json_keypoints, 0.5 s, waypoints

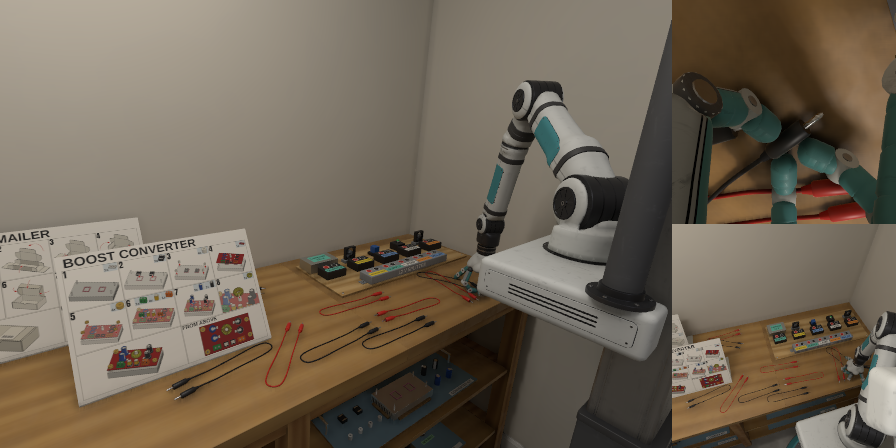R 411 -259 0, 1 -2 -100, -10 99 -2, 19, tips 0 -17 131, 103 -33 138, 10 14 132, -11 15 132, -109 -35 133. Base. Camera -198 864 570, 76 -59 -28, -60 -80 4
{"arm": {"points": [410.1, -256.5, 120.1, 413.0, -278.2, 0.5, 409.0, -239.4, -0.3], "thumb": [0.0, -17.2, 131.5], "index": [102.6, -33.3, 138.0], "middle": [10.2, 13.9, 131.8], "ring": [-10.6, 14.5, 131.6], "little": [-108.6, -35.1, 133.0]}, "base": [0.0, 0.0, 0.000]}

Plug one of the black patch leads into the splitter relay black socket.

{"arm": {"points": [410.5, -256.5, 119.2, 412.3, -276.4, -0.5, 408.6, -240.6, -1.1], "thumb": [0.0, -15.3, 131.4], "index": [106.2, -34.4, 135.0], "middle": [8.9, 12.5, 131.7], "ring": [-9.6, 13.5, 131.6], "little": [-104.6, -34.3, 136.0]}, "base": [-0.1, 0.1, 0.000]}
